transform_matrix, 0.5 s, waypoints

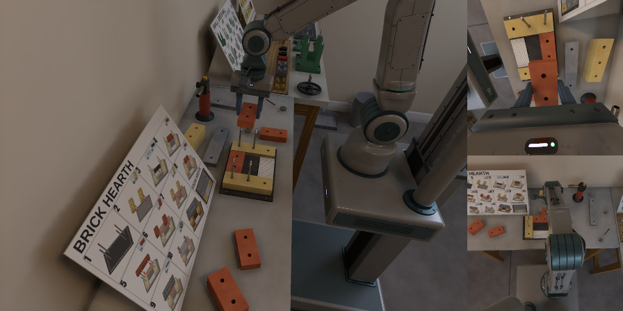R 446 20 185, 0 0 -100, 100 -5 0, 48. Base. Camera 397 753 683, 8 -73 -68, -98 -17 6
matrix: 0.053 0.999 -0.003 0.446 0.999 -0.053 -0.004 0.020 -0.004 -0.003 -1.000 0.185; gripper: 0.048
base: 0.000 0.000 0.000

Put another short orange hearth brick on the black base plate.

matrix: -0.008 1.000 0.002 0.465 1.000 0.008 0.000 0.030 0.000 0.002 -1.000 0.148; gripper: 0.038
